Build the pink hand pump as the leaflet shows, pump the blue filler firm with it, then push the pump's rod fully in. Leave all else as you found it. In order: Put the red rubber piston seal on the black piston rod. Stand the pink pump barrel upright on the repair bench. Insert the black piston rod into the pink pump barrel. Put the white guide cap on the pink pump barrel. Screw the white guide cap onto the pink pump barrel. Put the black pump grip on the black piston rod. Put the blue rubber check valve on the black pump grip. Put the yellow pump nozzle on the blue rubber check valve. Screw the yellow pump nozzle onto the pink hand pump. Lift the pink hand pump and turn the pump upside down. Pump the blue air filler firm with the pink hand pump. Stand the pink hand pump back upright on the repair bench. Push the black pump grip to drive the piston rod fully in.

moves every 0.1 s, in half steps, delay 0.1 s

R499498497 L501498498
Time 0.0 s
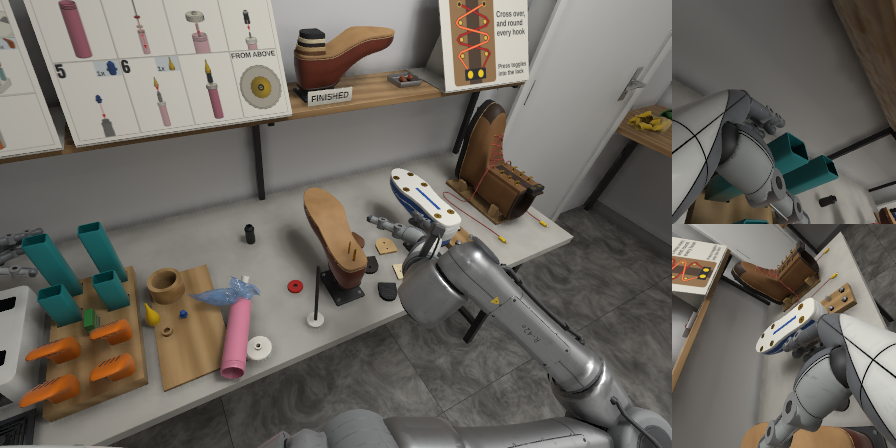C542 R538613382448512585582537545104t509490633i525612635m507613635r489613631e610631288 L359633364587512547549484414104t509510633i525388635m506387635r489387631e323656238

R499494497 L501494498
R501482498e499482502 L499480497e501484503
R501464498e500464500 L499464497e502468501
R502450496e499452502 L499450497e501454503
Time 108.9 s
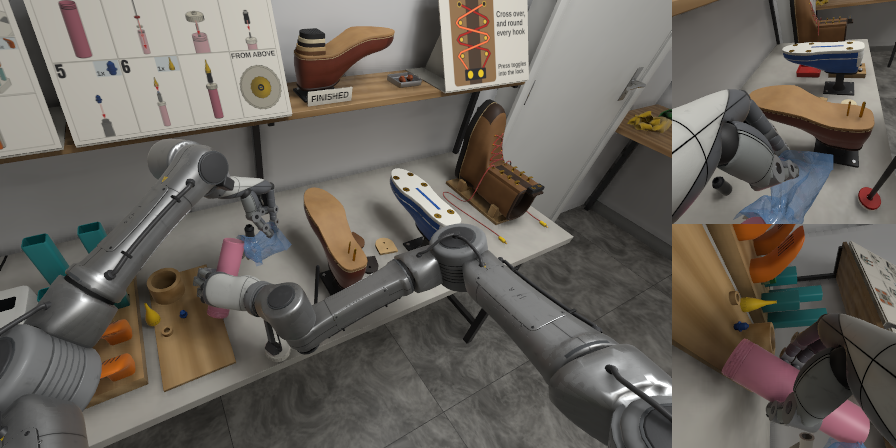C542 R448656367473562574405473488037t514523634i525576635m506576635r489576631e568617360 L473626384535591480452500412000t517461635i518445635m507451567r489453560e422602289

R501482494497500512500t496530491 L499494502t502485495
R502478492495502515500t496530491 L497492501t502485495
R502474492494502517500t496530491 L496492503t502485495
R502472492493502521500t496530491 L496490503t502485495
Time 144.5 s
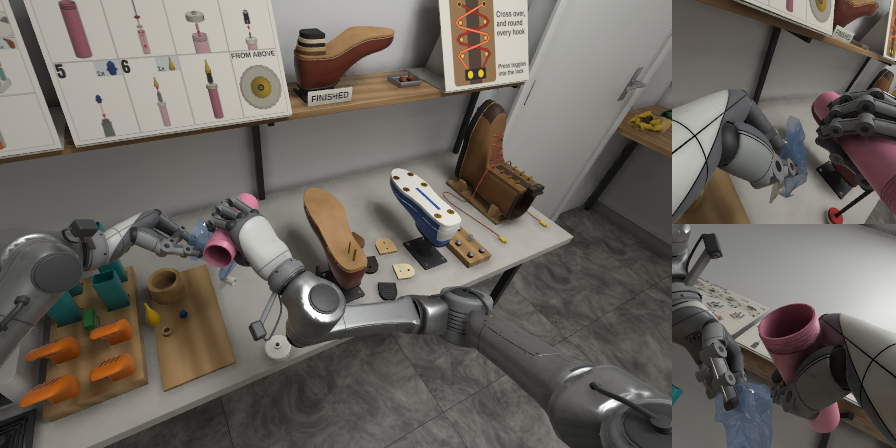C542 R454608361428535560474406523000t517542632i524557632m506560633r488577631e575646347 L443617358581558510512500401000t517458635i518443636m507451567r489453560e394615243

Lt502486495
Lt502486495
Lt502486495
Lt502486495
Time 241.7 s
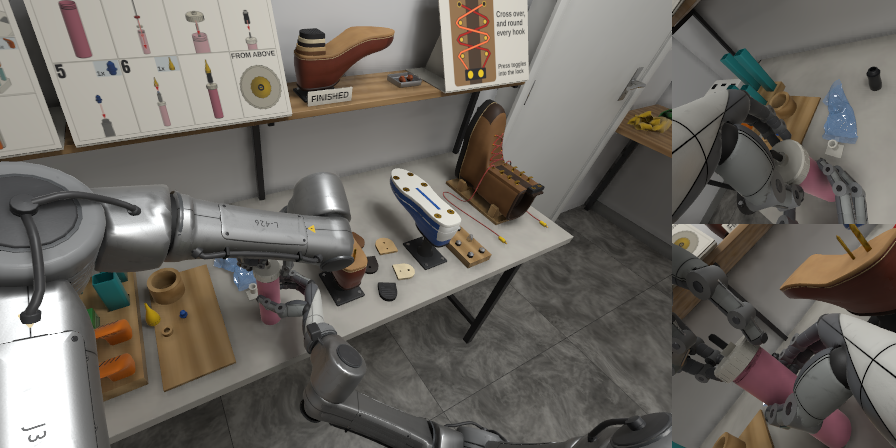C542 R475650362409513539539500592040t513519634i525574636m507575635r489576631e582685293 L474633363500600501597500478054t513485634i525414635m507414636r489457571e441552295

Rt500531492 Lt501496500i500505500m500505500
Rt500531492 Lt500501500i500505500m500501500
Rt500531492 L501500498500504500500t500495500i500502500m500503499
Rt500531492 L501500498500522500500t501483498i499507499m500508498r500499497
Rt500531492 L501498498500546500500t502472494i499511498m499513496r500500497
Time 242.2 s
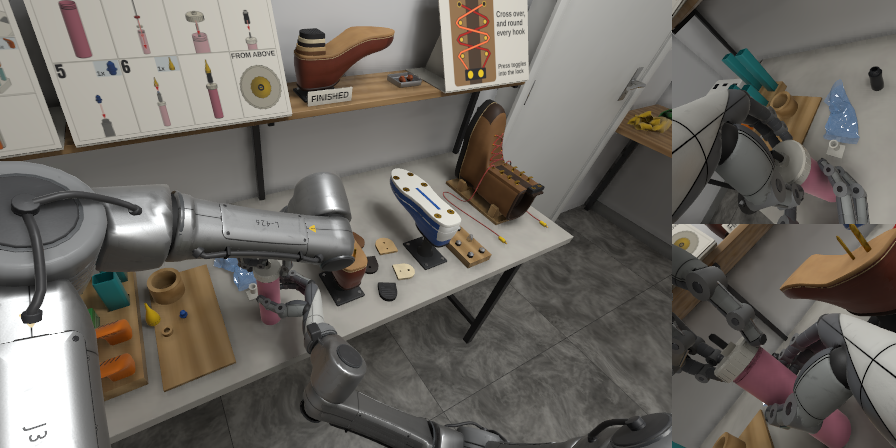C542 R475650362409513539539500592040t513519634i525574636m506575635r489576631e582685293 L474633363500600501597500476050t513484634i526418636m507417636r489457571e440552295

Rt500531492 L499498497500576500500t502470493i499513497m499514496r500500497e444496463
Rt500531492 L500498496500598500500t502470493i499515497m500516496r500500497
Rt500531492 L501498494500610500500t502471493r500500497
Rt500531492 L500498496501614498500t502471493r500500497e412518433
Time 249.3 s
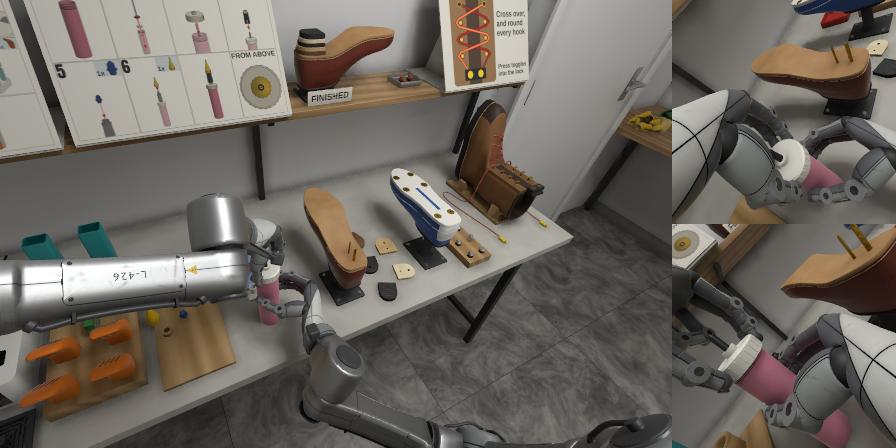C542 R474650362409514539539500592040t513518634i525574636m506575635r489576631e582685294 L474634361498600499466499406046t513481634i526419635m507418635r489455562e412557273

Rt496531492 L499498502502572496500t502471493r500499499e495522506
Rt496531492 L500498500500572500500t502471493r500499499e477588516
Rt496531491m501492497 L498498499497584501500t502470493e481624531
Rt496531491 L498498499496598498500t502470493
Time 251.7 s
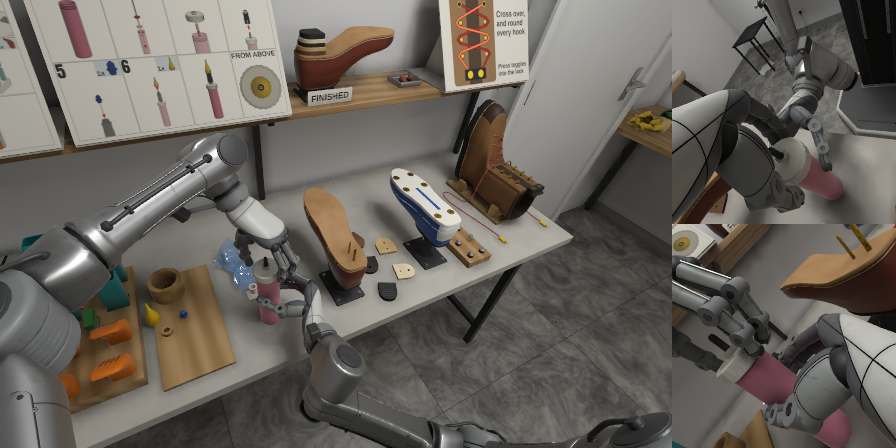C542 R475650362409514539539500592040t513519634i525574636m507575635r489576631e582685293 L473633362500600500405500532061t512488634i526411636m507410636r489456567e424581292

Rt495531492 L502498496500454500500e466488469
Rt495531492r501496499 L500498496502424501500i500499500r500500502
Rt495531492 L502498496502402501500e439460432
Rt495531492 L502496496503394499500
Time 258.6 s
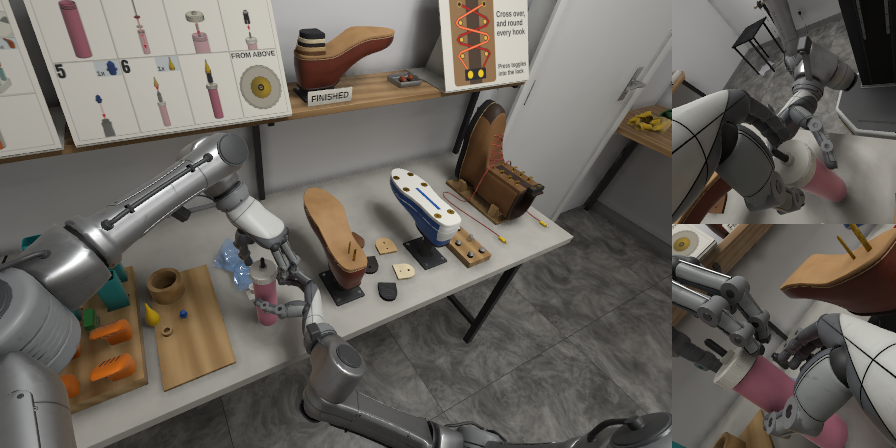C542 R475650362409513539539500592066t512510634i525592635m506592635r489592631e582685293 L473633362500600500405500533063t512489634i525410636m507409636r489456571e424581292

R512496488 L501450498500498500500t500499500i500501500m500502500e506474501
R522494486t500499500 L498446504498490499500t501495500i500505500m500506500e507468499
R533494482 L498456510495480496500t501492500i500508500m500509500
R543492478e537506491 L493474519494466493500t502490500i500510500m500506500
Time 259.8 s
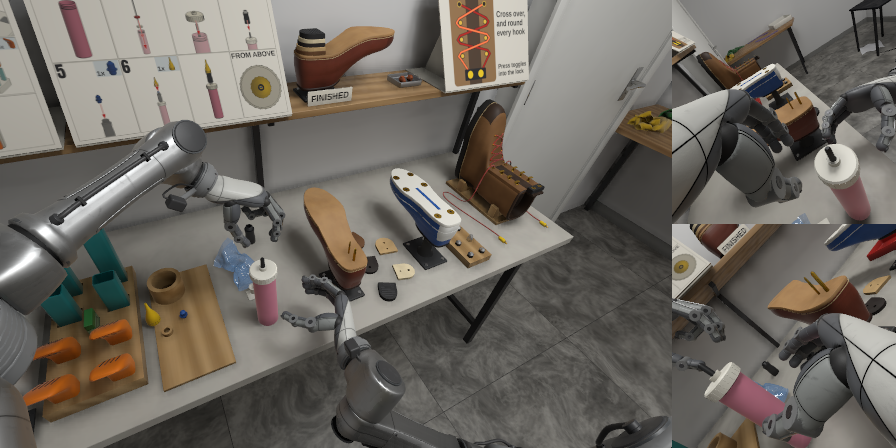C542 R490648354409514539539500592071t512508634i525595635m506595635r489595631e595688287 L468624375520598492411515458039t514478634i525422635m507422635r489457571e418576286

R501498498 L474528545492446485500m500499500e493512492
L461542559491446482500e503526504
L454550569491446481500m499500500e512538517
L450558574491446481500e520544523
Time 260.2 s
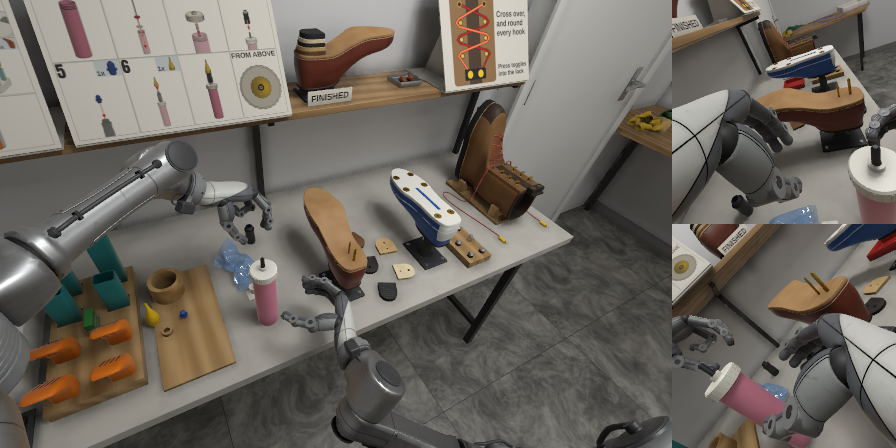C542 R490648354409514539539500592071t512508634i525595635m506595635r489595631e595687287 L461632388535593496439520423040t514477634i525421635m507421635r489456571e417581286

L450558574492446483500e526542530
L455550567491446487500e529528527
L464546558489444490500
L471540553488444492500
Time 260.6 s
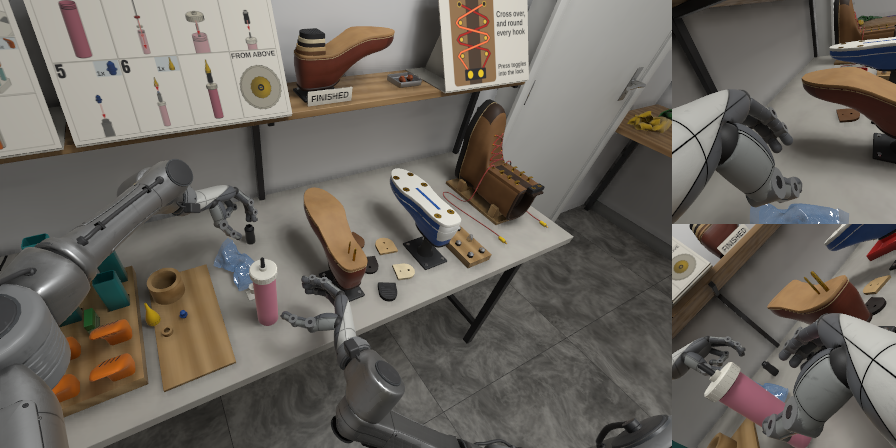C542 R490648354409514539539500592071t512508634i525595635m506595635r489595631e595687287 L453641401545589502470518406040t514477634i525421635m506421635r489456571e421586290

L475536550487444494500
L475534550486444496500
L475532548486444496500e561484544
L478530543488450497500
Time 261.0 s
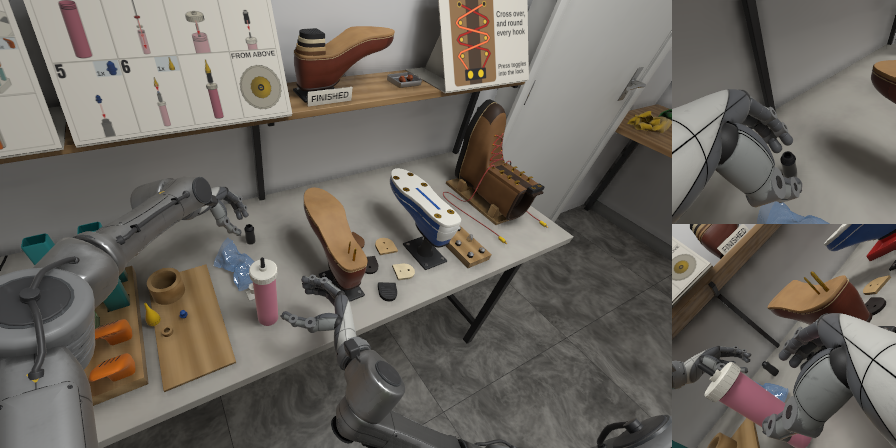C542 R490648354409513539539500592071t512508634i525595635m506595635r489595631e595687286 L447649412547587511509508401040t514477634i525421635m506421635r489456571e428585295

L480522537490456498500
L488516525494468499500
L493510515497480501500
L497504505499490502500
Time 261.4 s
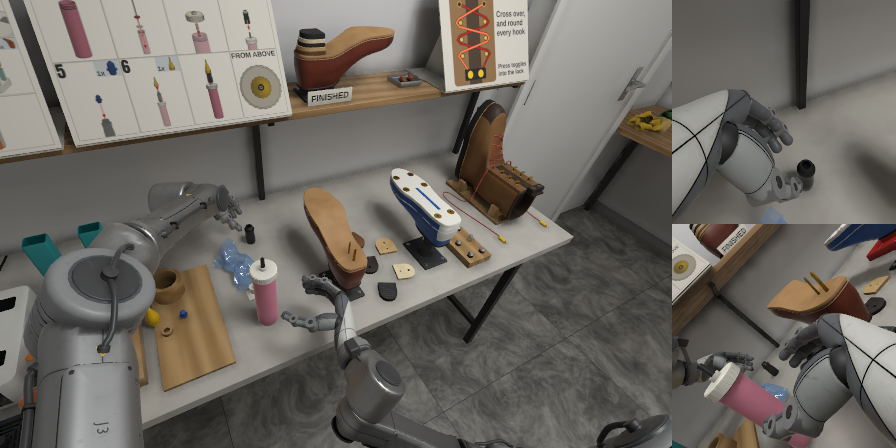C542 R490648354409513539539500592071t512508634i525595635m506595635r489595631e595687287 L443654420546587518535501406040t514477634i525421635m506421635r489456571e439584302

hold
hold
hold
hold
hold
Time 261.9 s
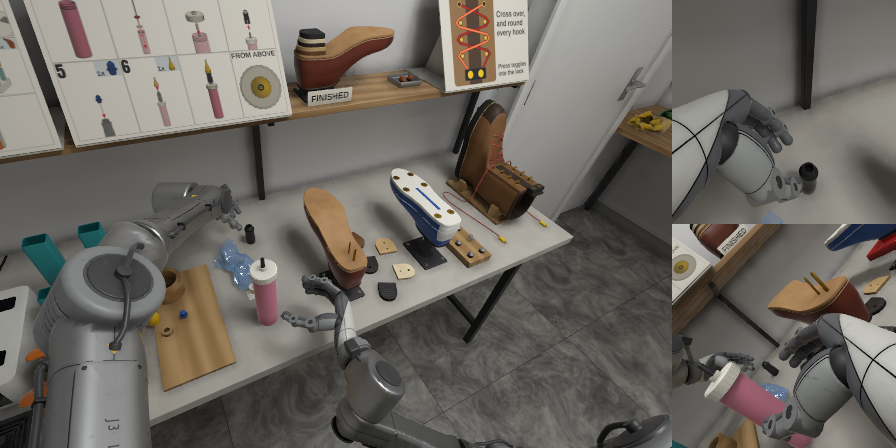C542 R490648354409513539539500592071t512508634i525595635m506595635r489595631e595687287 L443654420545587519538501407040t514477634i525421635m506421635r489456571e441584303

L503498493
hold
hold
hold
L505502498
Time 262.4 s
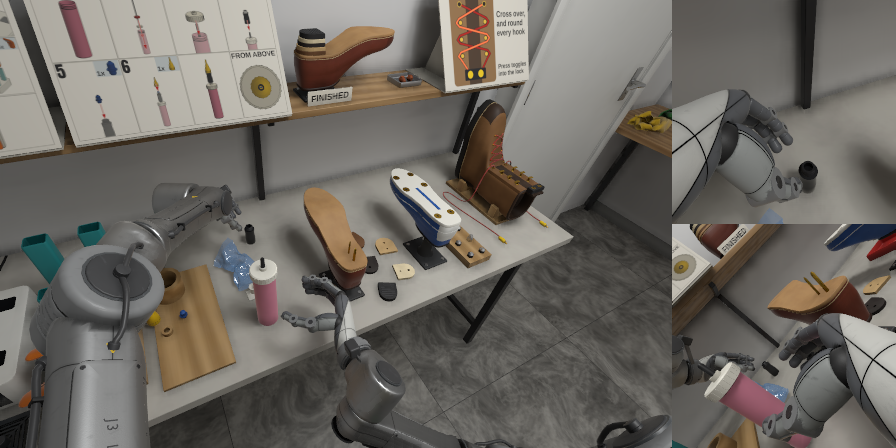C542 R490648354409513539539500592071t512508634i525595635m506595635r489595631e595687287 L443654420545587519538501407040t514477634i525421635m506421635r489456571e441583303

L507508499
L513518500499500497500
L517526501
L521534503
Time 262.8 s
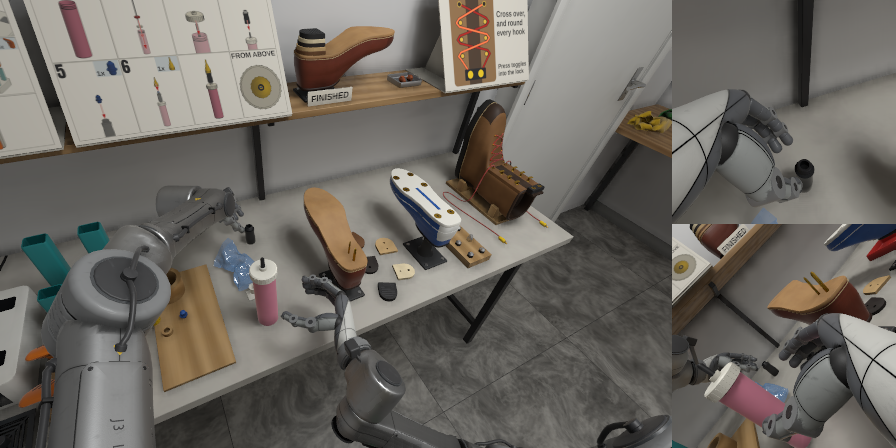C542 R490648354409513539539500592071t512508634i525595635m506595635r489595631e595687287 L445657421546587519538500407040t514477634i525421635m506421635r489456571e442586304

L522534504
L521532503
L515524500
L510514498
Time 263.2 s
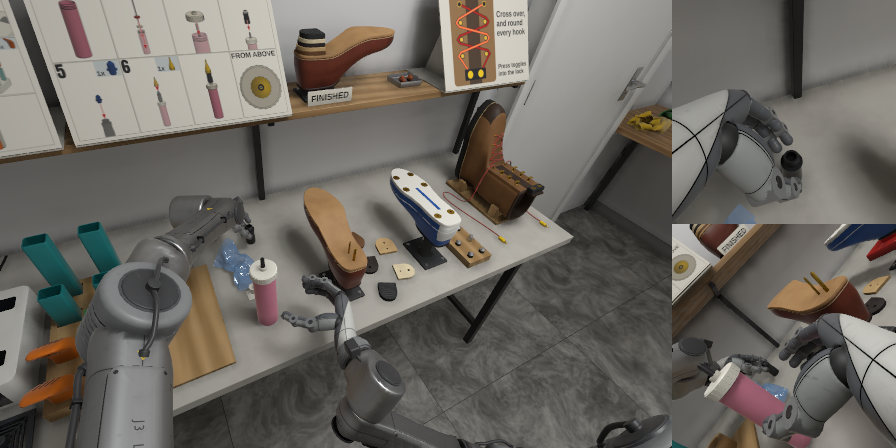C542 R490648354409513539539500592071t512508634i525595635m506595635r489595631e595687287 L449665422546587519538500407040t514477634i525421635m506421635r489456571e446593305

L507506499
hold
hold
hold
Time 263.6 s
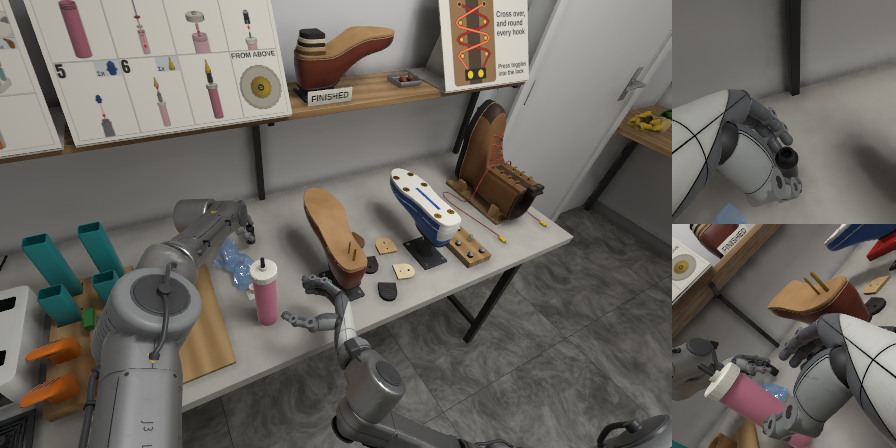C542 R490648354409513539539500592071t512508634i525595635m506595635r489595631e595687287 L450666423546587519538500407040t514477634i525421635m506421635r489456571e449596306

Lt501497500i500503500m500504500
Lt501495500i500504500m500505500
Li500504500m500505500
Lt501496500i500504500m500505500
Lt501497500i500504500m500505500
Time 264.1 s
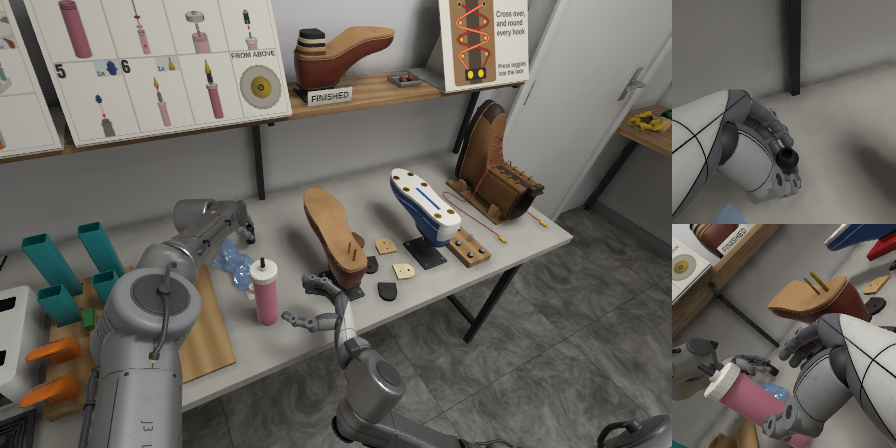C542 R490648354409513539539500592071t512508634i525595635m506595635r489595631e595687287 L450666423546587519538500407031t515473634i525425635m506426635r489456571e449596306

Lt501496500i500504500m500505500
Li500504500m500505500
Lt501496500i500504500m500505500
Lt500501500i500504500m500500499
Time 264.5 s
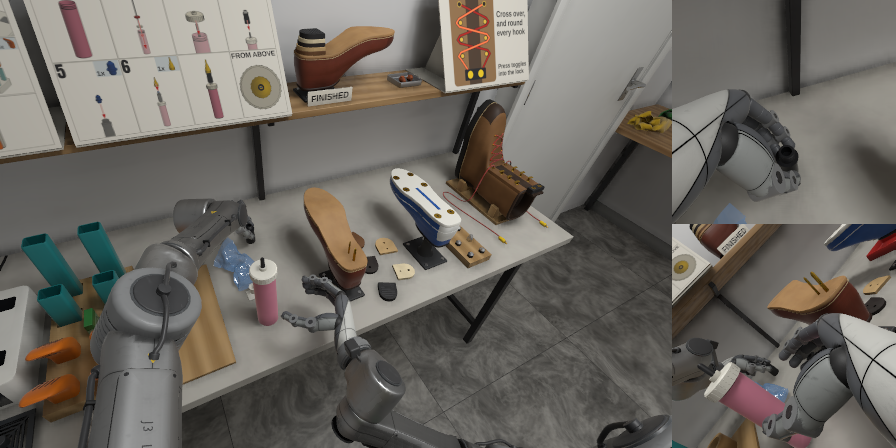C542 R490648354409513539539500592071t512508634i525595635m506595635r489595631e595687287 L450666423546587519538500407023t515470634i525430635m506431636r489456571e449596306

Li500504500
Li500504500
Li500502500
Lt501492498m500502499r500500499
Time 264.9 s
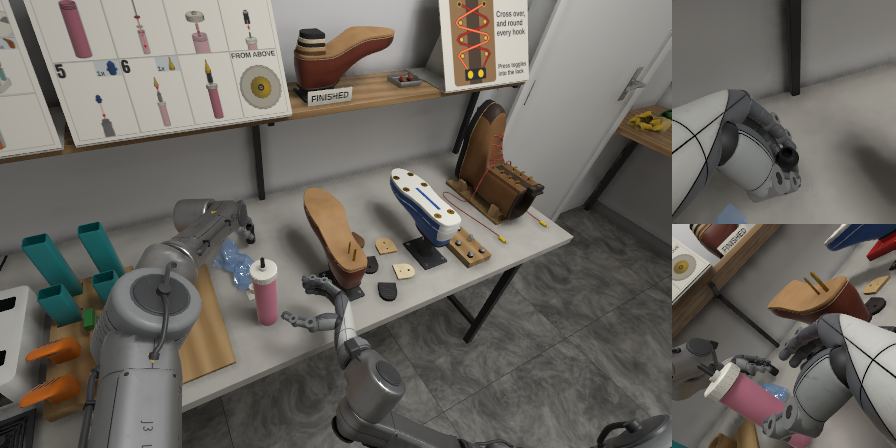C542 R490648354409513539539500592071t512508634i525595635m506595635r489595631e595687287 L450666423546587519538500407023t515472634i526434636m506431635r489456571e449596306

Lt501488498i499503499m500504499r500500497
Lt501490498
Lt500492498r500500497
Lt500491498i499506498m500504499r500500497
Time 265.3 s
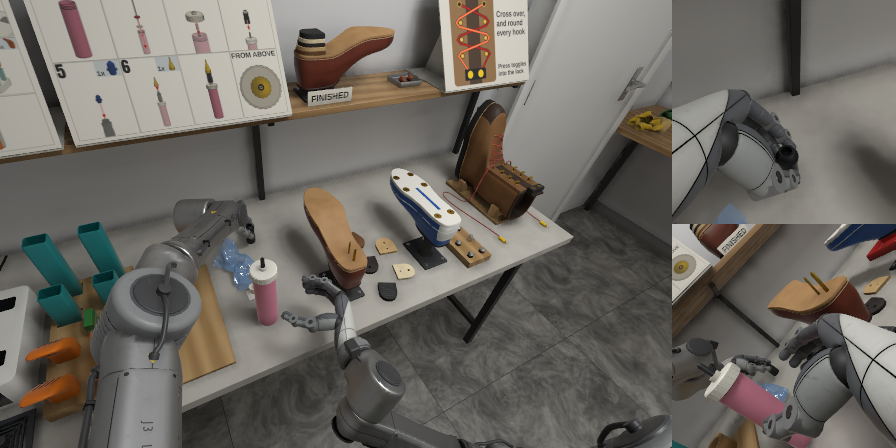C542 R490648354409513539539500592071t512508634i525595635m506595635r489595631e595687287 L450666423546587519538500407020t515469634i525433636m506432635r489456568e449596306

Lt501489497m500505498r500500497
Lt501489497r500500497
Lt501489497r500499497
Lt500489498r500499497
L502496492t500489498r500499497
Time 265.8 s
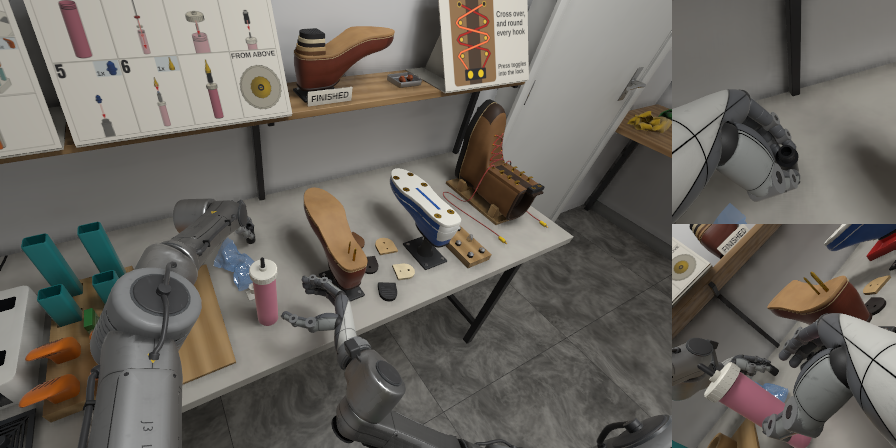C542 R490648354409513539539500592071t512508634i525595635m506595635r489595631e595687287 L450666423546587519538500407020t515469634i525433635m507432635r489456564e449596306

Lt500489498r500499497
Lt500489497
L503496495t500489497r500499499
Lt500489497
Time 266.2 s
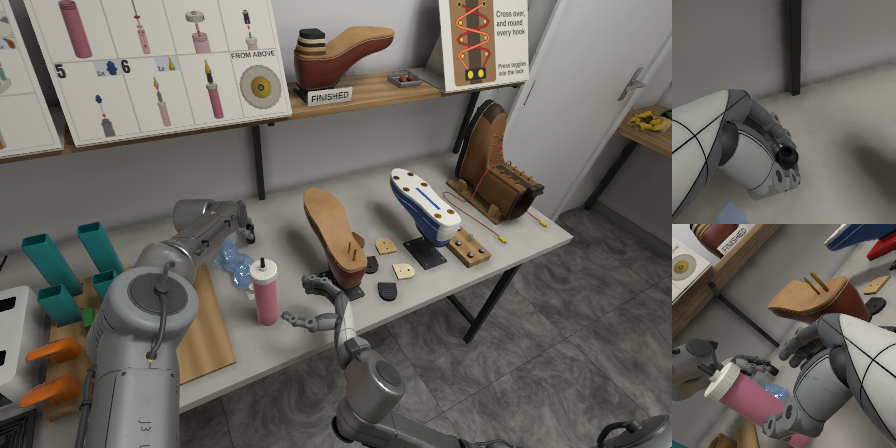C542 R490648354409513539539500592071t512508634i525595635m506595635r489595631e595687287 L449666423546587519538500407020t515469634i525434635m507432635r489454561e448595306

L503494495t500489497
L503490495t500489497
L503484495t500489497
L501470494t500489497
L502456492500502500500t500489497
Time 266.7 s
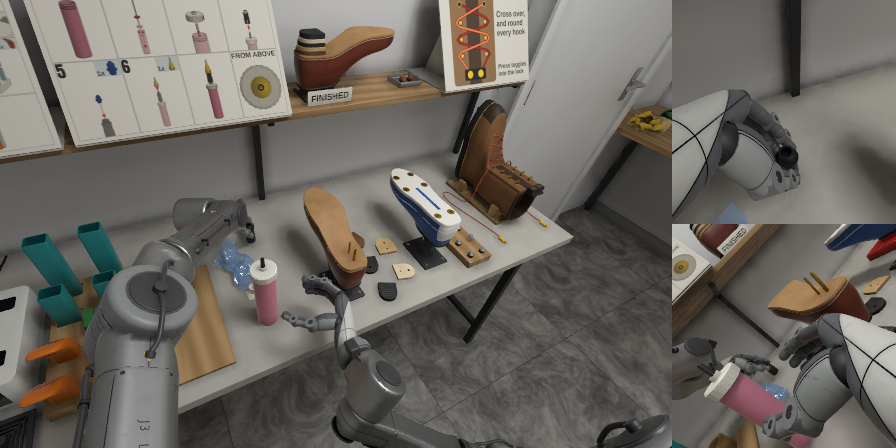C542 R490648354409513539539500592071t512508634i525595635m506595635r489595631e595687287 L450665423546587519538500407020t515469634i525434635m507432635r489454561e447594306

L506442483498504499500t500489497e485444493
Re500500509 L508432468496506500500t500489497e475422486
L513422449494508499500t500488497i499506498e464402472
L520424430492512498500t500487496i499507497m500506498e459398461
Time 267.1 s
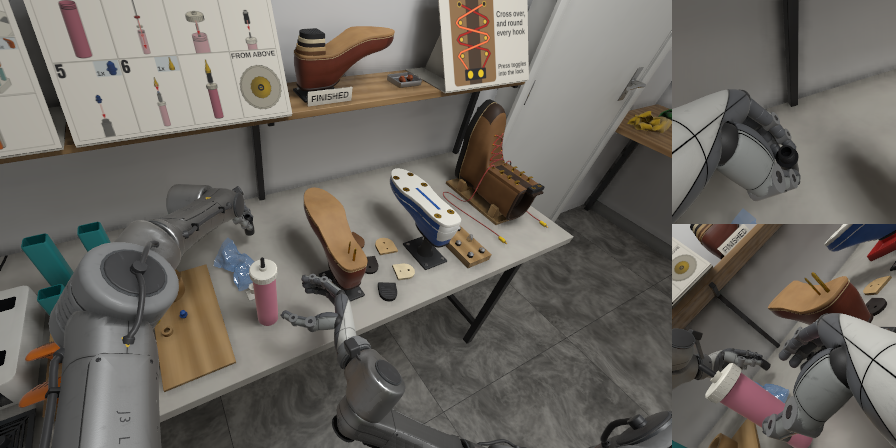C542 R490647354409513539539500592071t512508634i525595635m506595635r489595631e596685286 L450654420547587517536499407020t515469634i525434635m507432635r489454561e443581304

L526410421494514499500t500485496i499508498m500507498e463386452
L535410415497514501500t500484495i499508497
L542414414502512501500t500484495
L547420414504512502500t500484495
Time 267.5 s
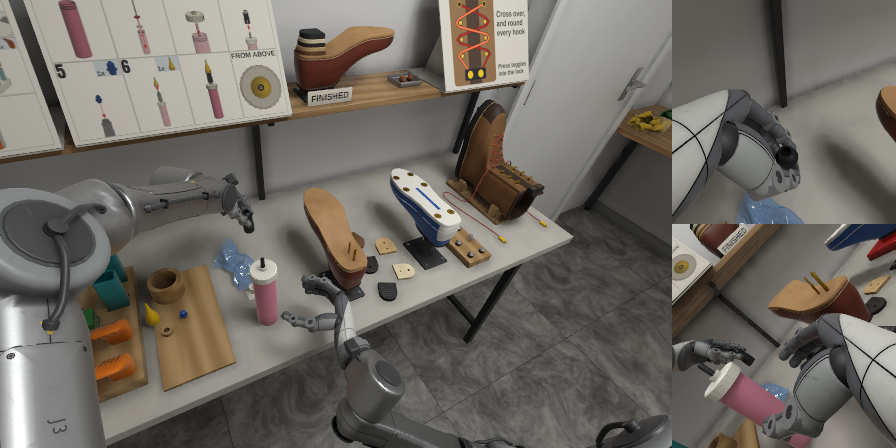C542 R490648354409513539539500592071t512508634i525595635m506595635r489595631e595687287 L455638405548587511529496404019t515469634i525434635m507433635r489454561e437556294

L547428409504512502500t500484496m499507497
L544436401503512499500t500485496
L541442393501512498500t500485496
L535448391499514497500t500484496m500507497
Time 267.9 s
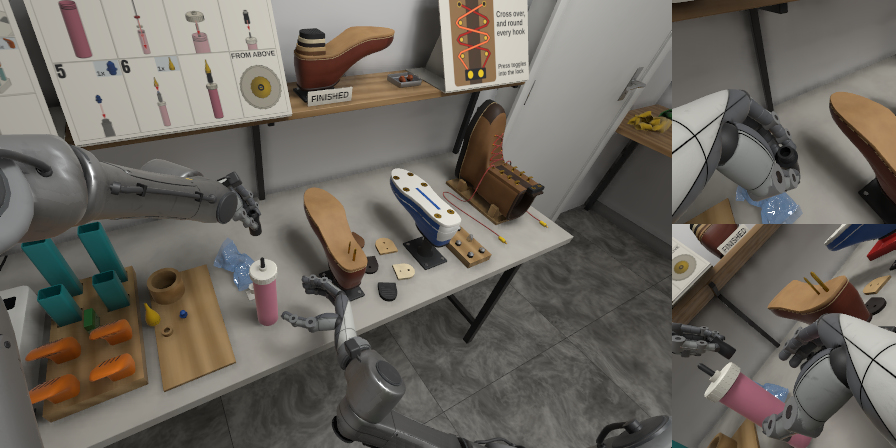C542 R490648354409513539539500592071t512508634i525595635m506595635r489595631e595687287 L463623386548587511522501402019t515469634i525434635m506433635r489454561e439532282

L531454400498514499500t500484495
L526462415498512499500t500484495
L522472439t500484495
L516482461498506499500t500484495
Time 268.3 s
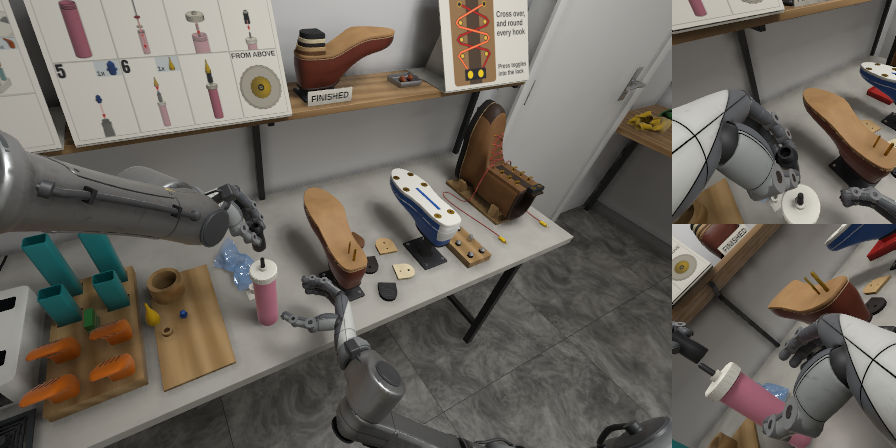C542 R490647354409513539539500592071t512507634i525595635m506595635r489595631e595687288 L469613366549587508515501401019t515469634i525434635m506433635r489454561e439518267

L510492483t500484496
L503498493498502499500t499487497i499506499m500506498
Lt499490497i499505499m500504498
Lt499489497
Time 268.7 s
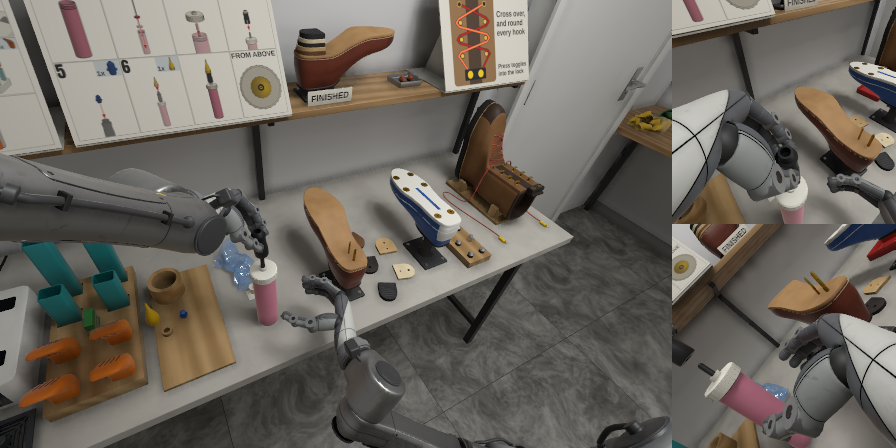C542 R490648354409513539539500592071t512508634i525595635m506595635r489595631e595687288 L471611361549587506512500401019t515469634i525434635m506433635r489454561e438516263

Lt499489497
Lt499489497
L502498501t499489497
L501498503t499489497
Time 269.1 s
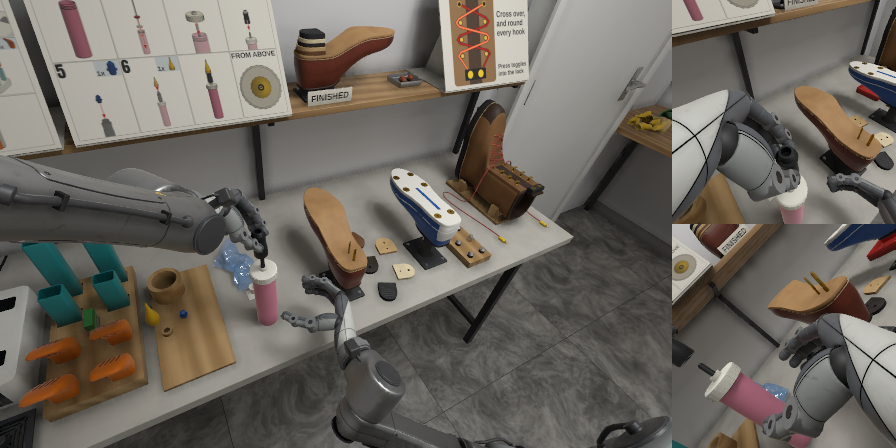C542 R490648354409513539539500592071t512507634i525595635m506595635r489595631e595687288 L471611361550587506512500401020t515469634i525434635m507433634r489454561e437516263

Lt499489497
Lt499489497
Lt499489497
Lt499489497
Lt499490497
Lt499490497
Lt499489497
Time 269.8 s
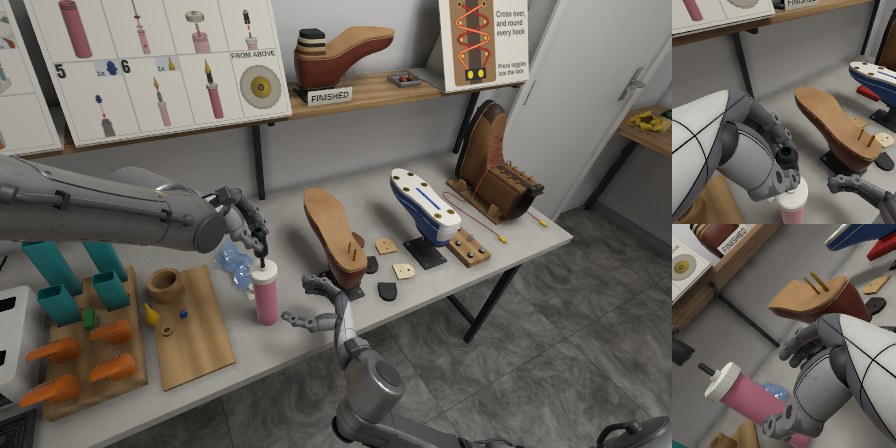C542 R490648354409513539539500592071t512508634i525595635m506595635r489595631e595687287 L471611362550587506512500401020t515469634i525434635m507433634r489454561e437516263

Lt499489497
Lt499489497
Lt499489497
Lt498489497
Lt498490497
L501500498t498490497
L503502499499500502500t498490497
L503506499501500503500t498489497
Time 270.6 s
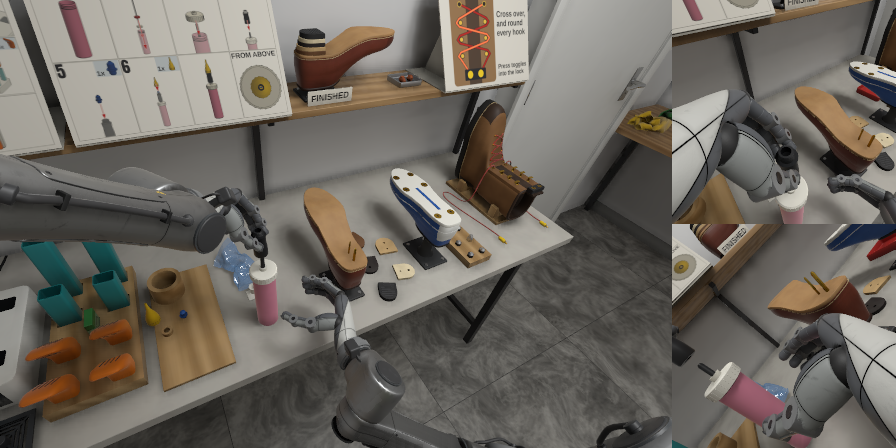C542 R490648354409513539539500592071t512508634i525595635m506595635r489595631e595687287 L471612362550587506512500401020t515469634i525434635m507433634r489454561e437516263

L503512499501500503500t498489498
L504516497501500503500t498490498
L503518499501500503500t498490497
L503518499501500503500t498489497
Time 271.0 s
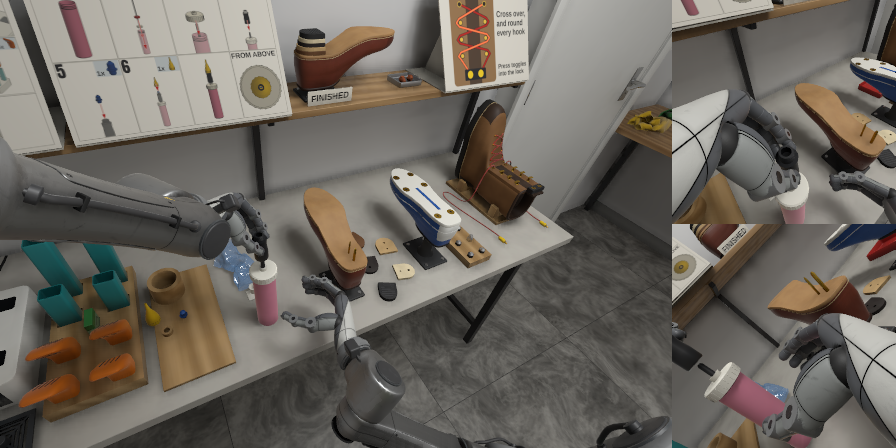C542 R490648354409513539539500592071t512508634i525595635m506595635r489595631e595687287 L471615362548588507512501401020t515469634i525434635m507433634r489454561e441516266

L503518499t498489497
L501516498t498490497
L501512498t498490497
L501510498t498490497
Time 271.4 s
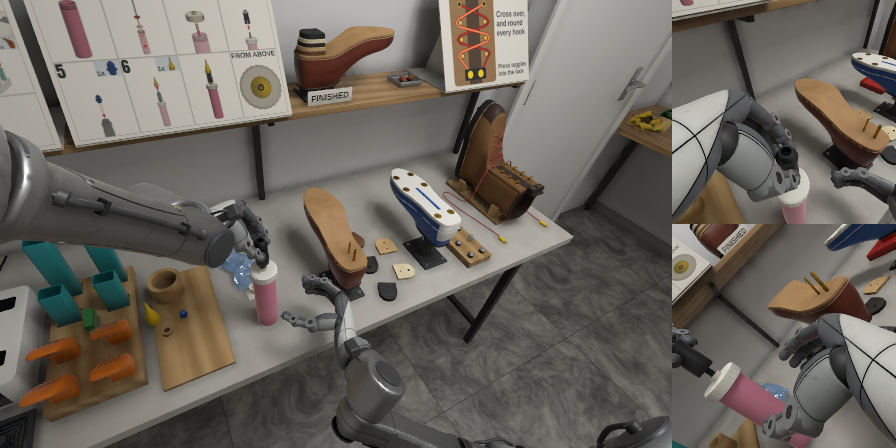C542 R490648354409513539539500592071t512508634i525595635m506595635r489595631e595687287 L471619362547588506512501401020t515469634i525434635m507433634r489454561e443517269

L502508496t498490498
L502506496t498490498
L501506498t498488497i499506498m500505498
L501506498t498486496i499507497m500506498
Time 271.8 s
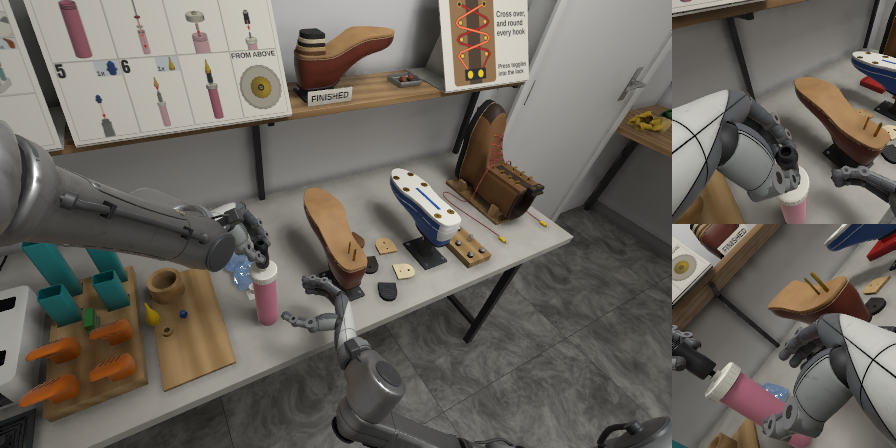C542 R490647354409513539539500592071t512507634i525595635m506595635r489595631e595687287 L471620362547588507512501401020t515469634i525434635m507433634r489454561e443517269

L501506498t498484496m500507498
Lt498484496
Lt498485496i499508498
Lt498485496
Lt498485496
L501504498t498485496
L501502498t498485496
Lt498485496
Lt498485496
L502500496t498485496
